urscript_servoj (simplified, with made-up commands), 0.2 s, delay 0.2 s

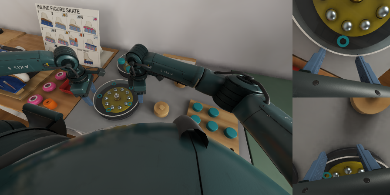R joints 73 -11 -83 74 -110 94 152, 398 143 43, 1 0 -100, -93 -36 -1, 64. L joints 112 87 -128 128 -99 77 153, 315 357 43, 0 0 -100, -94 -35 0, 64. Torso joints 348. Base. Head 17 54. Camera 99 22 466, 56 17 -81, 30 -96 0
right: servoj([1.2657, -0.1888, -1.4558, 1.2831, -1.9217, 1.6455, 2.6473])
right: rq_move(106)
left: servoj([1.9462, 1.5102, -2.2280, 2.2343, -1.7282, 1.3361, 2.6678])
left: rq_move(106)
set_torso([0.348])
set_base([0.000, 0.000, 0.0000])
set_head([0.3011, 0.9494])

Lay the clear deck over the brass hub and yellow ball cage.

right: servoj([1.2627, -0.1746, -1.4503, 1.3006, -1.9179, 1.6377, 2.6431])
right: rq_move(8)
left: servoj([1.9451, 1.5182, -2.2253, 2.2332, -1.7284, 1.3383, 2.6595])
left: rq_move(13)
set_base([0.000, 0.000, 0.0001])
set_head([0.2995, 0.9490])
